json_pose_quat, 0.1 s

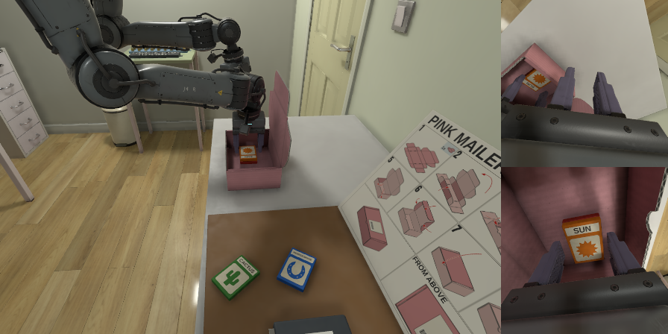R 378 38 49, 0 14 -99, -100 3 0, 64. L 370 204 155, 17 -1 -98, 72 68 12, 30. Base. Camera 308 -689 495, 9 81 -58, 99 -10 0
{"right": {"position": [0.378, 0.038, 0.049], "rotation": [0.050, -0.694, 0.717, 0.049], "gripper": 0.064}, "left": {"position": [0.370, 0.204, 0.155], "rotation": [0.081, 0.396, 0.914, 0.031], "gripper": 0.030}, "base": [0.000, 0.000, 0.000]}

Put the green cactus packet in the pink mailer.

{"right": {"position": [0.376, 0.026, 0.094], "rotation": [0.051, -0.684, 0.726, 0.048]}}
